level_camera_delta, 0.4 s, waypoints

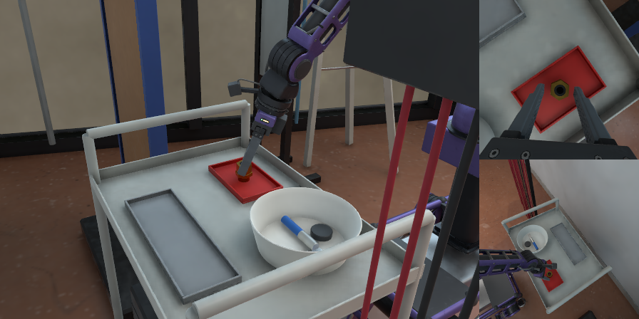R 16 443 823, -33 94 6, 18 0 98, 50. Camera 1273, 0 47 88, 100 -1 0

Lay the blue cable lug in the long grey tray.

R521455473497519502500
